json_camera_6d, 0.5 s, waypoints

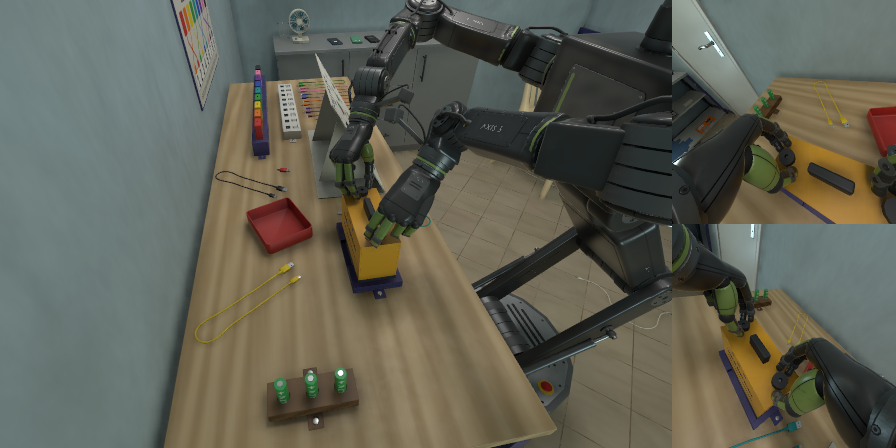R 56 -79 728, 23 85 46, -71 47 -52, 28, tips 14 26 124, 24 69 126, 6 68 123, -10 42 57, -22 42 52. L 83 11 626, -25 61 75, 52 -57 63, 29, tips 15 -25 124, 24 -69 126, 6 -69 125, -10 -43 56, -22 -42 51. Base. Camera 566, 0 -74 -67
{"right": {"position": [0.056, -0.079, 0.728], "rotation": [0.662, 0.211, -0.719, -0.712, 0.475, -0.517], "gripper": 0.028, "thumb": [0.014, 0.026, 0.124], "index": [0.024, 0.069, 0.126], "middle": [0.006, 0.068, 0.123], "ring": [-0.010, 0.042, 0.057], "little": [-0.022, 0.042, 0.052]}, "left": {"position": [0.083, 0.011, 0.626], "rotation": [-0.816, -0.550, 0.177, 0.522, -0.571, 0.633], "gripper": 0.029, "thumb": [0.015, -0.025, 0.124], "index": [0.024, -0.069, 0.126], "middle": [0.006, -0.069, 0.125], "ring": [-0.010, -0.043, 0.056], "little": [-0.022, -0.042, 0.051]}, "base": [0.000, 0.000, 0.000]}

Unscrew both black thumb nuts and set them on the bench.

{"right": {"position": [0.059, -0.078, 0.727], "rotation": [0.227, 0.379, -0.897, -0.968, 0.186, -0.166], "gripper": 0.032, "thumb": [0.014, 0.023, 0.124], "index": [0.024, 0.070, 0.125], "middle": [0.006, 0.070, 0.126], "ring": [-0.010, 0.040, 0.063], "little": [-0.021, 0.039, 0.059]}, "left": {"position": [0.082, 0.013, 0.624], "rotation": [-0.143, -0.849, 0.508, 0.989, -0.101, 0.110], "gripper": 0.032, "thumb": [0.015, -0.023, 0.124], "index": [0.024, -0.070, 0.125], "middle": [0.006, -0.071, 0.125], "ring": [-0.010, -0.039, 0.064], "little": [-0.021, -0.038, 0.058]}, "base": [0.000, 0.000, 0.000]}
